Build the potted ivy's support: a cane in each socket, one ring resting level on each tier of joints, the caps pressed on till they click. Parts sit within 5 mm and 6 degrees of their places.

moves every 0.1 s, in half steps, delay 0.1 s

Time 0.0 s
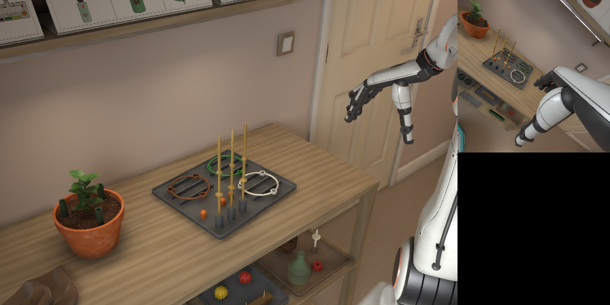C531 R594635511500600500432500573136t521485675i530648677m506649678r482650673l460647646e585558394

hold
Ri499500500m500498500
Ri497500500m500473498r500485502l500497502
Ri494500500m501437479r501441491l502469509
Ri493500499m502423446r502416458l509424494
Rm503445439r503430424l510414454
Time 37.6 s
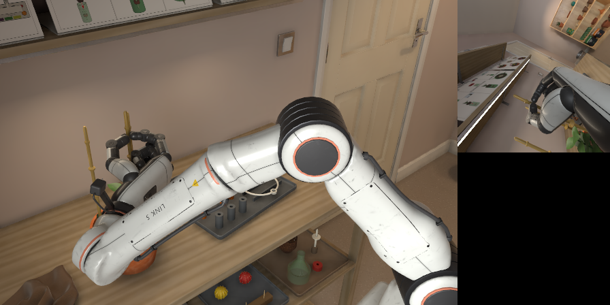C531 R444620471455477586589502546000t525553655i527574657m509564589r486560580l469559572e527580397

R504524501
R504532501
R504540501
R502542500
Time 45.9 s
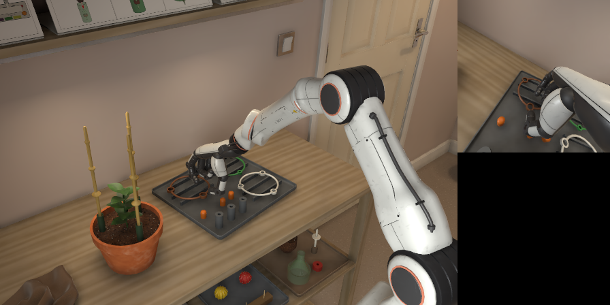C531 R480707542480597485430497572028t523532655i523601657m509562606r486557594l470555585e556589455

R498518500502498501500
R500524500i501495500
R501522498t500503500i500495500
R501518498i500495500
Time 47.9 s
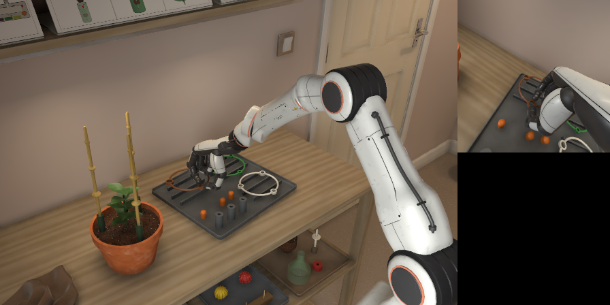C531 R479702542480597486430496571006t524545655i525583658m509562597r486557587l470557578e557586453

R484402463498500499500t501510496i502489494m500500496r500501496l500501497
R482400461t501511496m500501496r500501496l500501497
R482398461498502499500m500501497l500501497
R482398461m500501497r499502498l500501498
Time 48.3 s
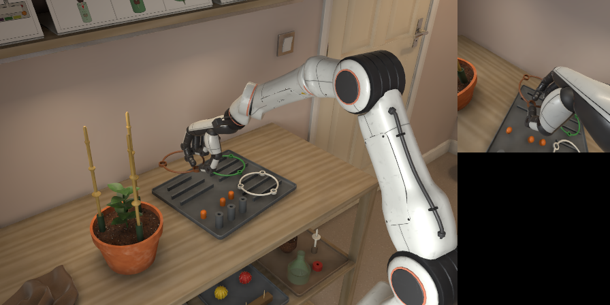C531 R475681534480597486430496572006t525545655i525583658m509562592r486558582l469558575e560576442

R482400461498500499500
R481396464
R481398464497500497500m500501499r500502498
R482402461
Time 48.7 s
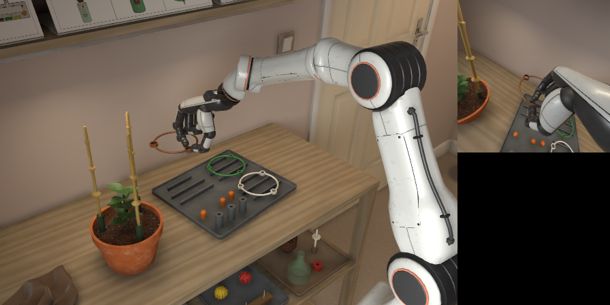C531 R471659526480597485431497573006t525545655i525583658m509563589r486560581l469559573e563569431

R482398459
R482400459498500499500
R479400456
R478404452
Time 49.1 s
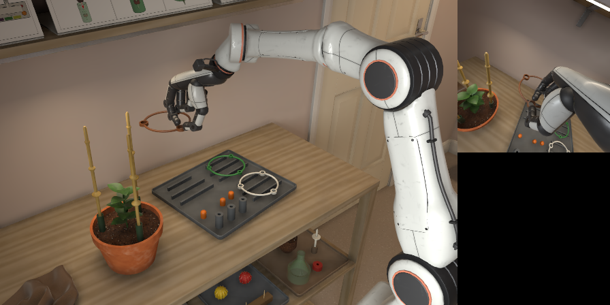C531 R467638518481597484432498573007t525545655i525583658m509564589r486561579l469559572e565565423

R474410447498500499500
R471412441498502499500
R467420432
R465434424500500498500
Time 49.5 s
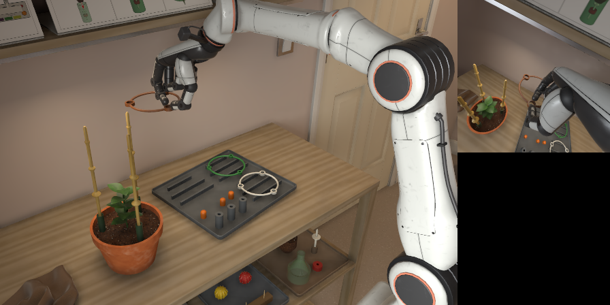C531 R461618506481597484433500574007t525545655i525583658m509564589r486561579l469559572e566563417

R460454415
R456472408498500499500
R457486403
R459496409498500500500
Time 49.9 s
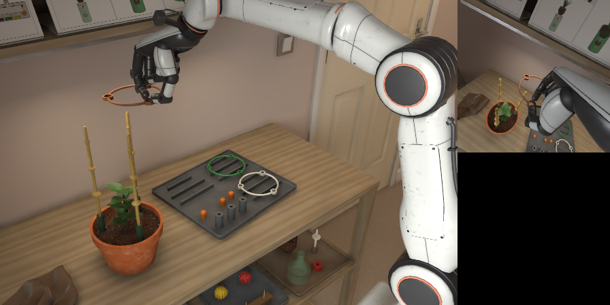C531 R452608488482597484433501575007t525545655i525583658m509564589r486561579l469559572e567562411

R464508420498500500500
R475516442t500510496i502488493
R488524468
R497522488498500500500
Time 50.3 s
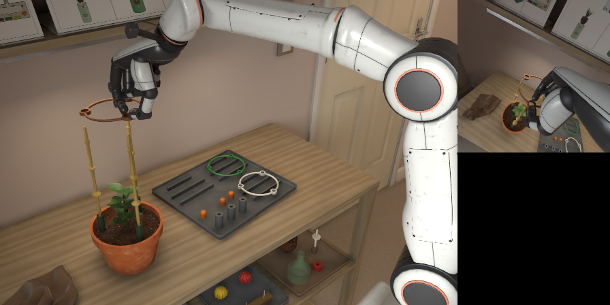C531 R444610472483597483434501575007t524545655i525583658m509564589r486561579l469559572e567561406

R501514498t500509496i502490494
Rt500506498i501493496
hold
Rm500500501r499500500
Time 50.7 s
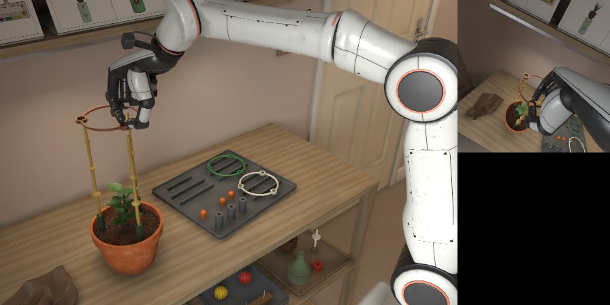C531 R443613470483597483434502575007t524545656i525582657m509564589r486561579l469559572e567561405

R504498499i501494497
Rr500500501
R506498499500502500500
R508500500500504500500
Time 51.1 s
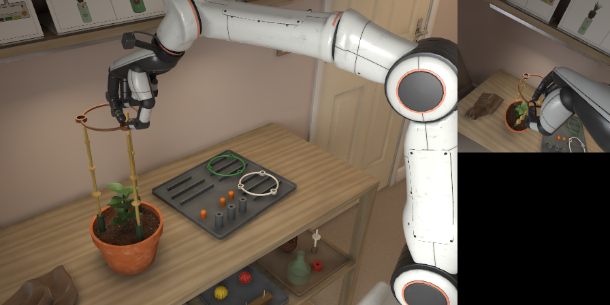C531 R443613470483597482434502575007t523545656i525582657m509564590r486561580l469559573e567561405

R508506500
R506514500
R504518499
R502518500
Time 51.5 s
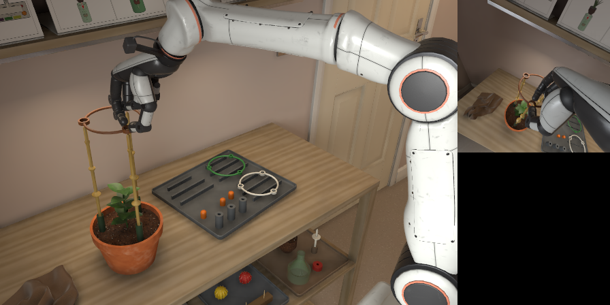C531 R444616470483597483435502576007t523545656i525582657m509564590r486561580l469559573e568560405

R502518500
R504520499
R504524499
R504530499
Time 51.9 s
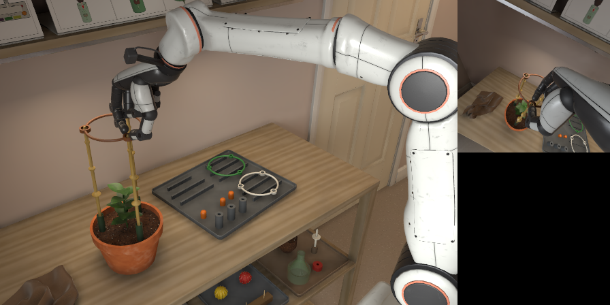C531 R444620470483597483435502576007t523545656i525582657m509564590r486561580l469559573e568560405

R504538501
R504546501
R504550499
R503552497
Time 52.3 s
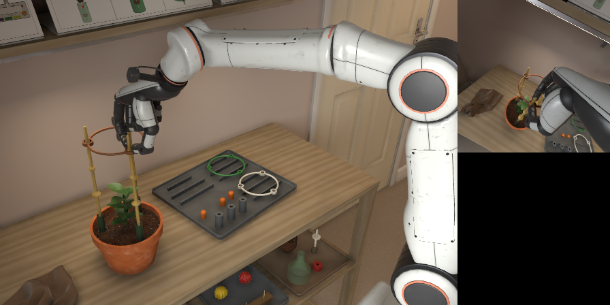C531 R444630470483597483435502576007t523545656i525582657m509564590r486561580l469559573e568560405

R502552500
R502552500
R504552499
R504552499t501508497
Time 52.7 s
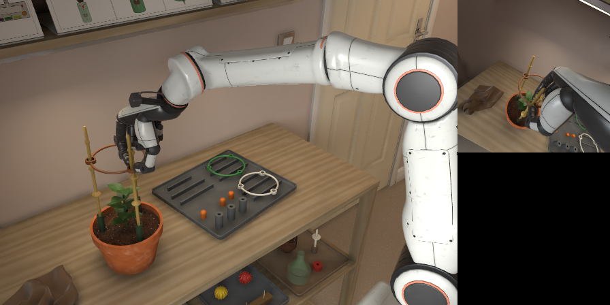C531 R444642470483597482435502576007t523545656i525582657m509564590r486561580l469559573e567561406

R504550501498500499500t501507497
R502544501492502494500
R501536504487502491500
R499538502486500487500
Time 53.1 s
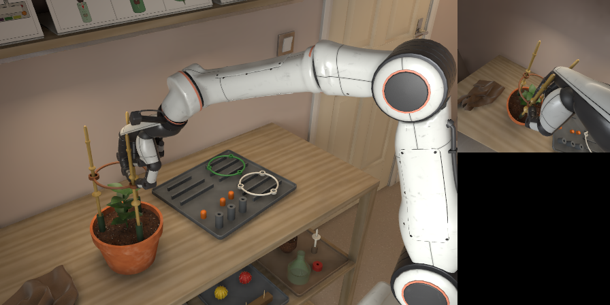C531 R444652470486597479436507576007t524545656i525582657m509564590r486561580l469559573e564562408

R500532502489500490500
R500524502495500495500
R502512501
R504504499500500500500m500500501
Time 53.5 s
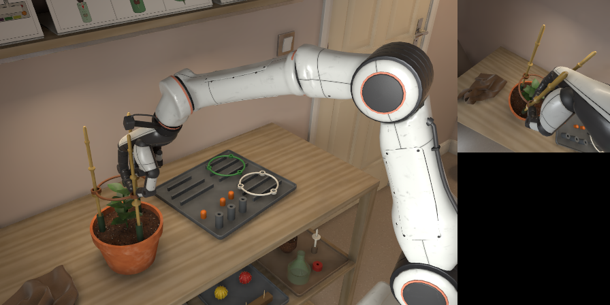C531 R444659470492596472436516575007t523545656i525582657m509564590r486561580l469559573e558564412

R504500499
hold
hold
hold
hold
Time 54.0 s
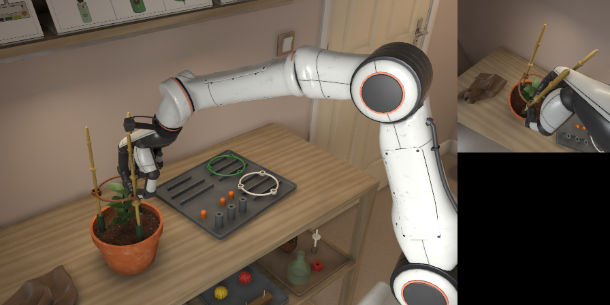C531 R444660470492596472436516575007t524545656i525582657m509564590r486561580l469559573e557564412

R504498501
hold
hold
R504496499
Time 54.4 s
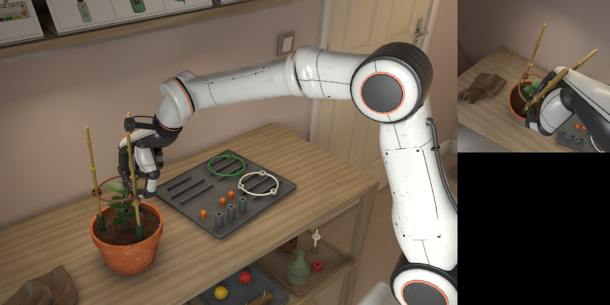C531 R444660471492596472436516575007t523545656i525582657m509564590r486561580l469559573e558564412

hold
Rt502505498i501496499
Rt500502499i500499499
Rt500499500i500501500
Rt500498500i500502500
Rt500497500i500502500
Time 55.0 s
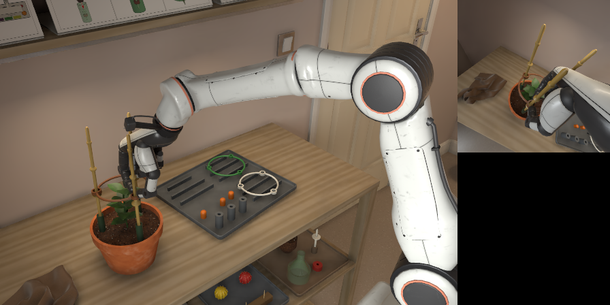C531 R444659471492596472436516575007t524545656i525583657m509564590r486561580l469559573e558564412

Rt500495500i499507500m500499505r500498503l500499502
Rt499491499i498512499m500498509r500498504l500499505
Rt499490501i498513499m500498510r500495506l500498504
Rt500495500m499500508r500498508l501498507
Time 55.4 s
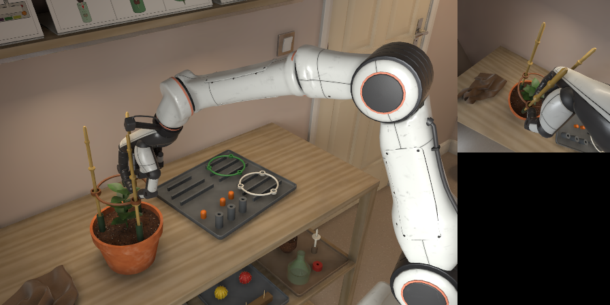C531 R444659471492596472436516575016t523539656i525590657m509563595r486559583l469558575e558564412

Rt500499499m499500506l501498506
Ri500502500r500501505l500501504
Rm500500502r500500503l501500502
R502496501r500500503l501500502
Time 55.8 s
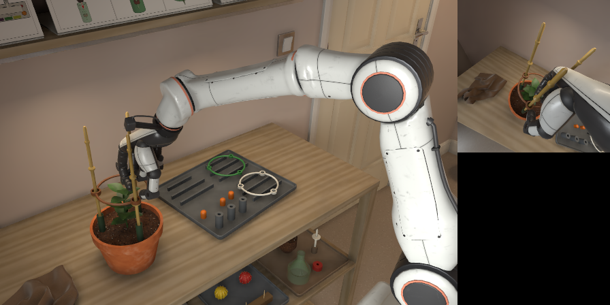C531 R444659471492596472436516575025t523534655i524598656m508562604r486557591l469556582e558564412

R503482505i500501501
R506466509l500499501
R507446511i500499500
R509440510
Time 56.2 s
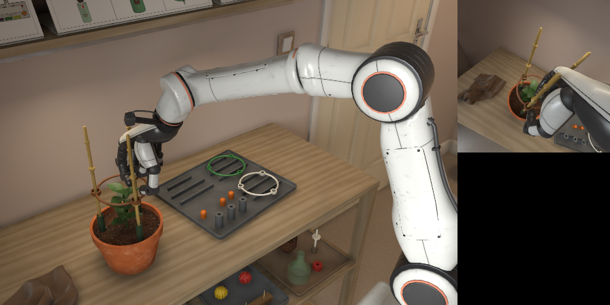C531 R444656472492596472436516575025t523534655i524600657m509562605r486557594l470556584e558564412

R519440503
R536454489
R555470474502498501500
R570486468503498503500
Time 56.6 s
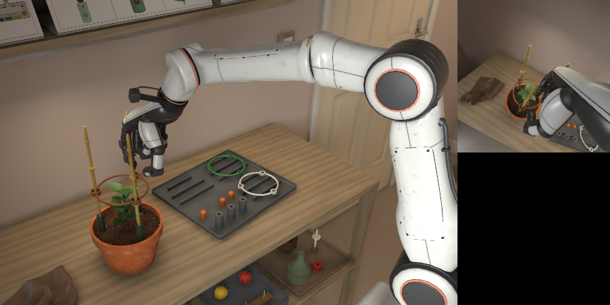C531 R448644472491596472437516576025t523534655i524599656m509562605r486557594l469555584e563562410

R581504488503498503500
R587522517503498503500
R585538543502498501500
R581546558502498501500
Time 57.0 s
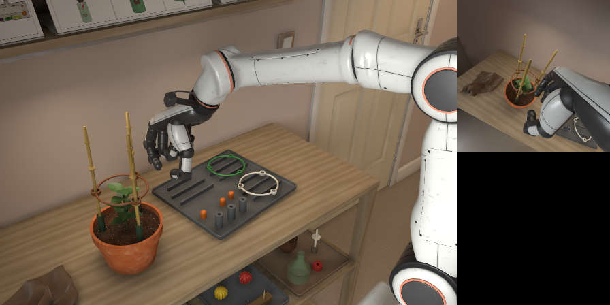C531 R465645470488596476435511575025t523534655i524598656m509562605r486557594l469555584e577559401

R576550565503498503500
R571550569503498503500
R568552574505498503500
R566552574
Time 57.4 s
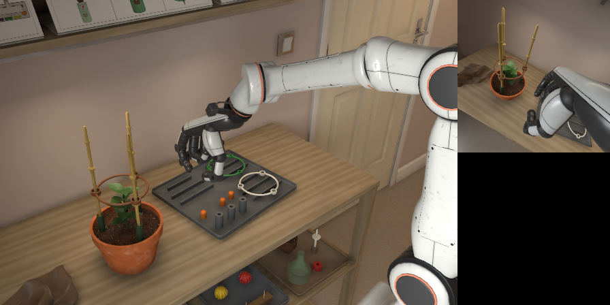C531 R481655483486596477433508574025t523534655i524598656m509562605r486557594l469555584e579559402

R564552573504500501500
R564554575505500503500
R564552575505500503500
R564552575505498503500
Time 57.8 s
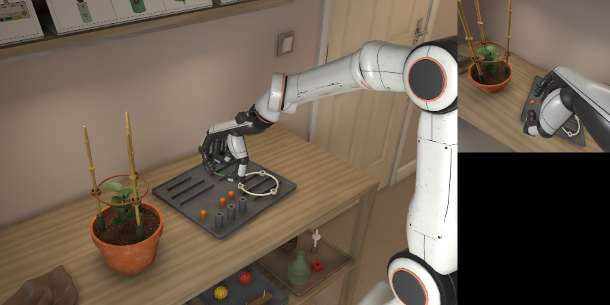C531 R494667500484597479432505573025t523534655i524598656m509562605r486557594l469555584e576560411

R564552573505498503500
R563550571505500503500
R566550572507500502500
R566550572507500504500
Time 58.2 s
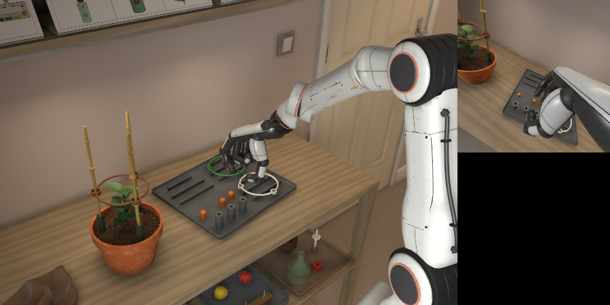C531 R508679516482597481431501572025t523534655i524598656m509562605r486557594l469555584e575564424

R563550571505500505500
R565552570505500503500
R565550568505500503500
R565550568505500503500
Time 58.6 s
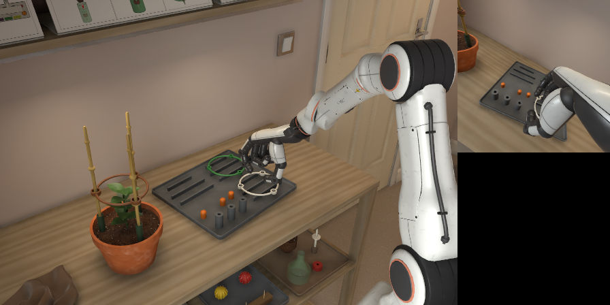C531 R522690533479597484430497572025t523534655i524598656m509562605r486557594l469555584e577571440

R556554560505500503500
R545556547505500503500
R525546525504500501500
R508530506
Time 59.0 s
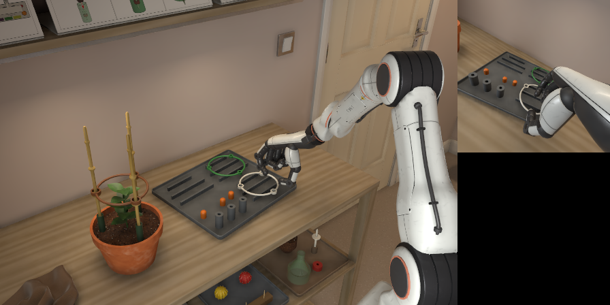C531 R534702546477596486430494571025t523534655i524598656m509562605r486557594l469555584e581581454

R500514498
R499504496
hold
hold
